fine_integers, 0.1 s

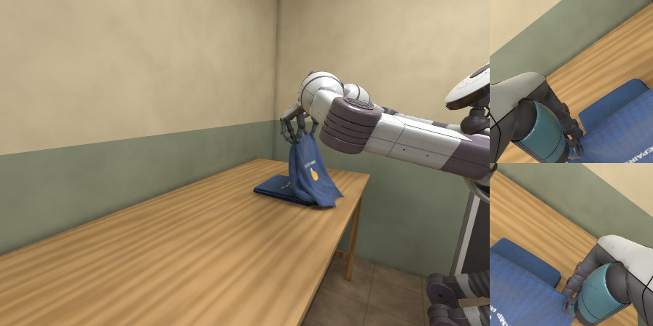R 786 -114 294, -12 0 -99, 99 4 -12, 0, tips 21 48 153, 30 66 155, 6 63 153. L 786 97 292, -11 1 -99, -99 -1 11, 0, tips 22 -38 154, 31 -58 153, 5 -59 154. Base. Camera 349 1118 454, 55 -80 -24, -82 -57 0
78587,-11443,29435,-21204,-22013,1258,0,2107,4795,15267,2959,6600,15502,586,6317,15303,78614,9708,29160,21834,-21547,-1279,1,2156,-3814,15412,3124,-5774,15325,549,-5936,15371,0,0,0

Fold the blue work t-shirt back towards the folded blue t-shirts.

78770,-11458,29307,-21218,-21924,1383,0,2423,6962,14461,2868,4927,14740,663,5814,15030,78760,9737,29031,21767,-21487,-1348,10,2441,-6743,14412,2819,-4509,14746,626,-5390,15042,5,-2,1
